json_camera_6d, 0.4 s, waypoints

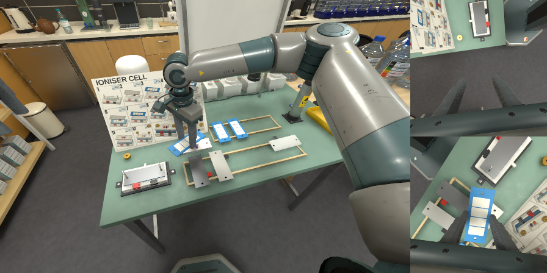R -68 13 585, 0 70 71, -72 -49 49, 55. L -445 -41 359, 0 70 71, 28 68 -67, 66. Base. Camera 1335, 0 -70 -71
{"right": {"position": [-0.068, 0.013, 0.585], "rotation": [-0.696, 0.510, -0.505, -0.718, -0.494, 0.491], "gripper": 0.055}, "left": {"position": [-0.445, -0.041, 0.359], "rotation": [0.960, -0.201, 0.197, 0.281, 0.682, -0.675], "gripper": 0.066}, "base": [0.000, 0.000, 0.000]}

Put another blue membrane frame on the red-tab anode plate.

{"right": {"position": [-0.222, 0.091, 0.524], "rotation": [-0.962, 0.192, -0.194, -0.273, -0.682, 0.679], "gripper": 0.044}, "left": {"position": [-0.453, -0.045, 0.353], "rotation": [0.959, -0.201, 0.198, 0.282, 0.682, -0.675], "gripper": 0.066}, "base": [0.000, 0.000, 0.000]}
